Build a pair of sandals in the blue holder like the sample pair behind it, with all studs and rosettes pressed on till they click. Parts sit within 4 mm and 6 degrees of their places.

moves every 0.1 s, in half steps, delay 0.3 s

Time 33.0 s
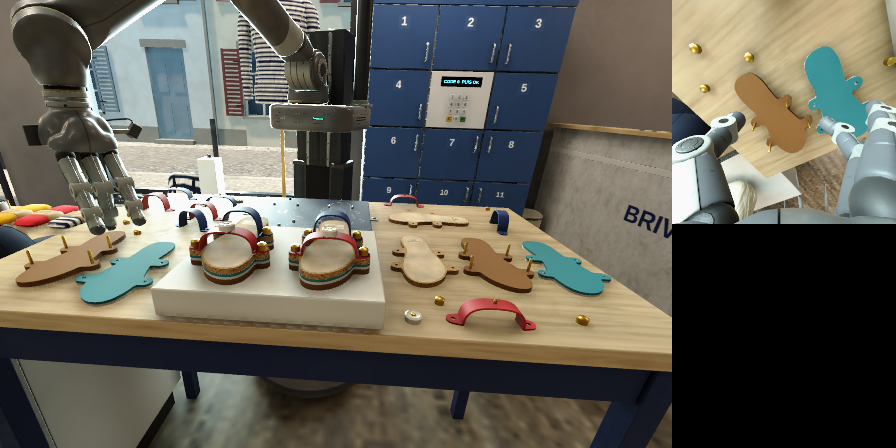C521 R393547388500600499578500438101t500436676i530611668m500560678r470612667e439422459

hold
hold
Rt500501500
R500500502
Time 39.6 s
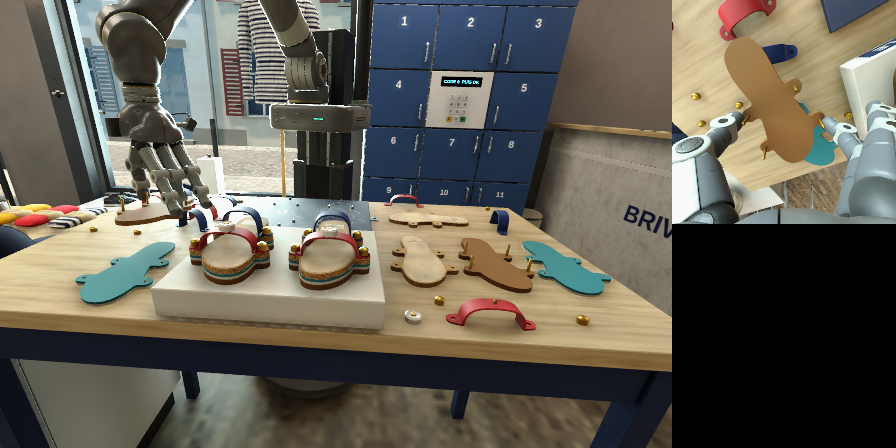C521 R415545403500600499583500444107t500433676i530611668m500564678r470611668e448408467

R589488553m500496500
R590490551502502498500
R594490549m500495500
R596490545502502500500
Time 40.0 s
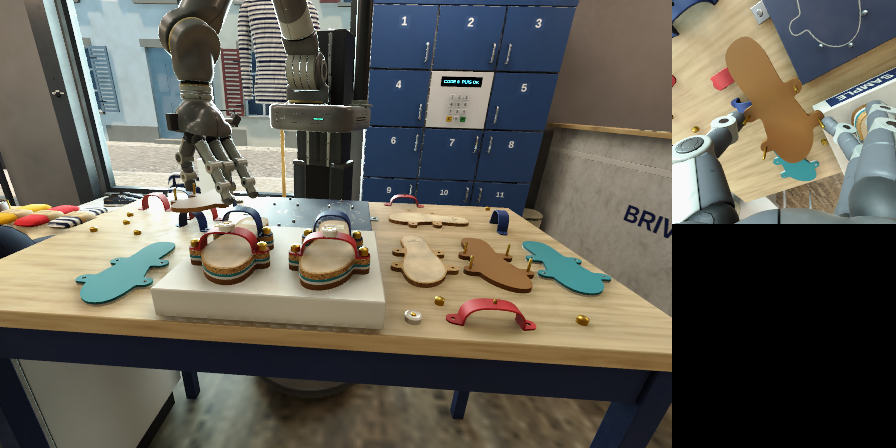C521 R435543416500600499582500443105t500435676i530611668m500563678r470611668e458398475

R596490543502502500500e555476530
R597490538t500504500
R599490534502502500500
R599490534
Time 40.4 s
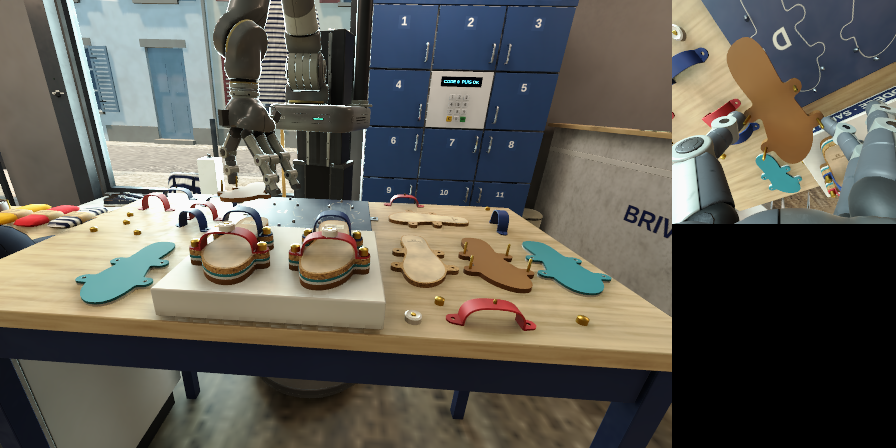C521 R456541426500600500581500441104t500435676i530611668m500562678r470611668e469392482

R601490532500502498500
R601494528m500495500
R599500528
R590510525502502500500
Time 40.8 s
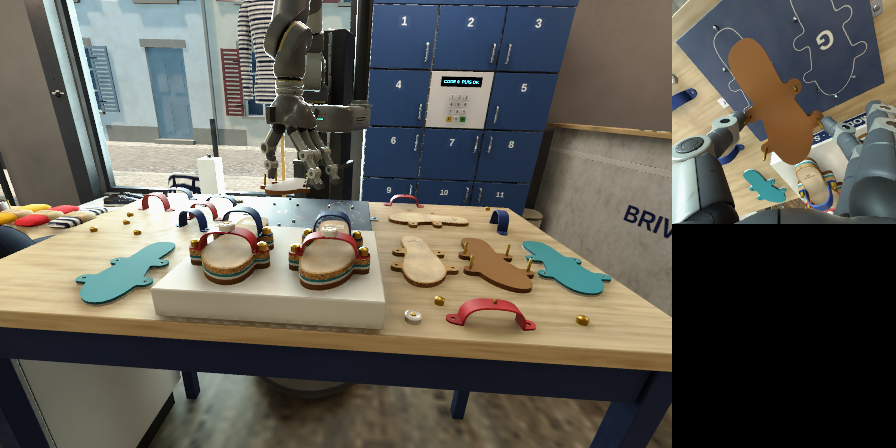C521 R479539433500600500580500440102t500436676i530611668m500562678r470611668e479388489

R576522522i500501499m500497500r500501499
R559536515i500502498m500498500r500502498
R543544511t500502500i500504497r500504497
R525544508i500505496m500499500r500505497
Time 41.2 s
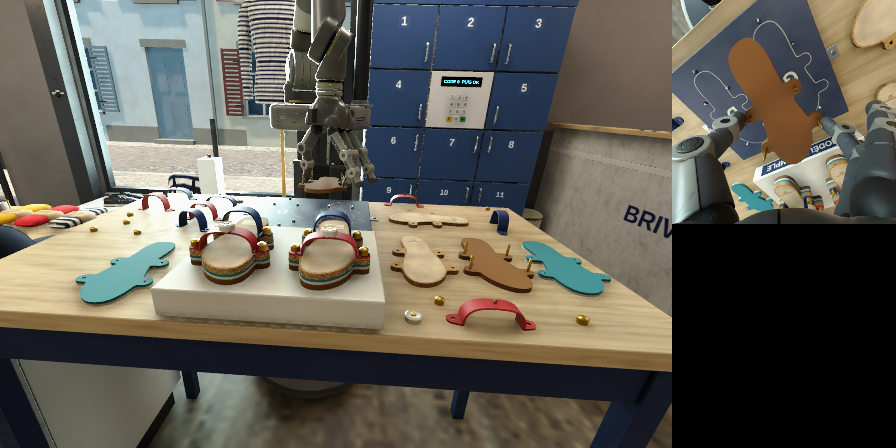C521 R499541439499600500579501439101t500436676i530611668m500561678r470611668e488388490

R510540505t500501500i500505496r500505497
R502522502i500504497r500504497
R498506500i500504497r500503498
Rr500503498
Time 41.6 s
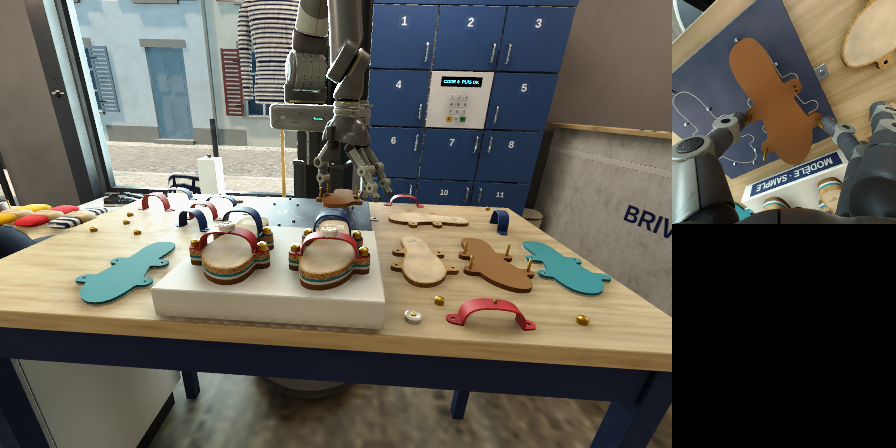C521 R505551441500600501579501439102t500436676i530615664m500561678r470616664e493394483

R500498500i500503498m500499500r500502498
Rr500503498
hold
hold
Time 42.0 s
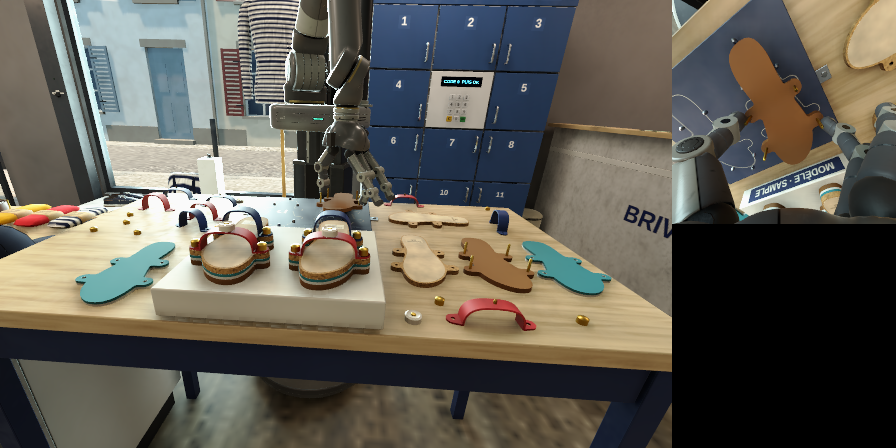C521 R505552441500600501579500439102t500436676i530619661m500562678r470620661e493394482

hold
hold
hold
Rr500502498
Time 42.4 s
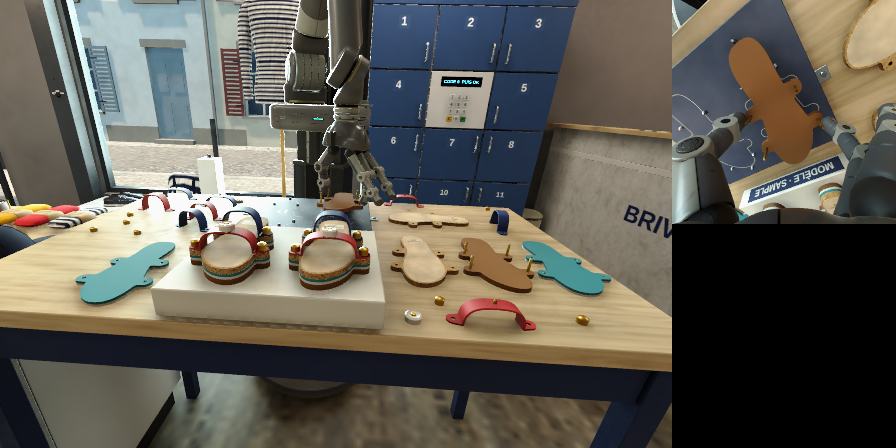C521 R505552441500600501579500439102t500436676i530621660m500562678r470621661e493394482

hold
hold
R494516502507500493500
R488532503513500489500
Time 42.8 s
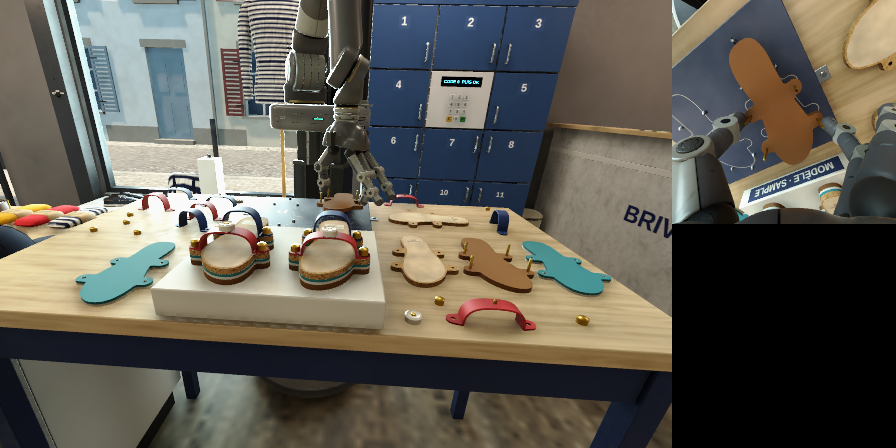C521 R505552441500600501580500439102t500436676i530621660m500562678r470620661e493394482

R490530499509500491500
R496518500504500496500
R500512504
R500512502
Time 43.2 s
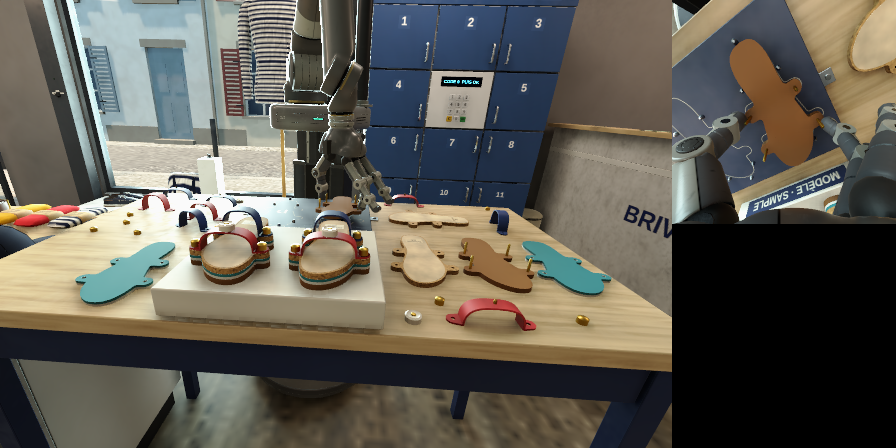C521 R504557441505600507580500440102t500436676i530621660m500562678r470620662e488398475

hold
hold
hold
Rt500503500i500499501m500494501r500502498
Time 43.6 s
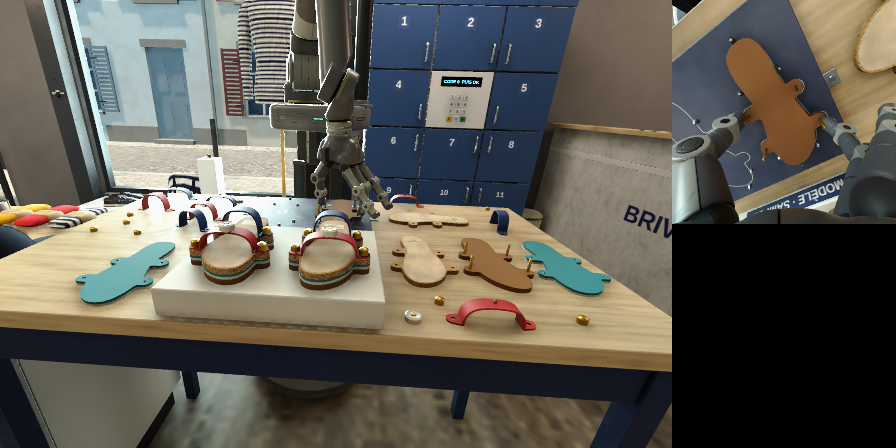C521 R504560441506600507580500439104t500436676i530621660m500563678r470620662e488399473

R500500500t500503500i500498502m500494500r500501499
R500500500t500501500i500499500m500498500r500501499
Rt500499500i500500499m500500499r500501499
Rt500498500i500501499m500501500
